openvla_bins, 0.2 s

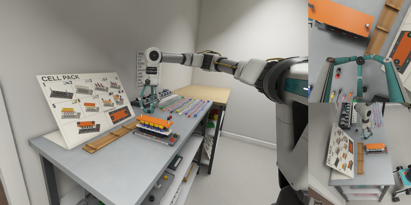R -25 48 761, -5 96 27, -76 -22 62, 23, tips 0 -14 198, 16 9 199, -17 11 199. Base. Camera 325, 5 -96 -27

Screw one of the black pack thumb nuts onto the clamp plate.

118 119 99 131 78 114 12 128 128 128 128 128 128 128 128 128 128 128 128
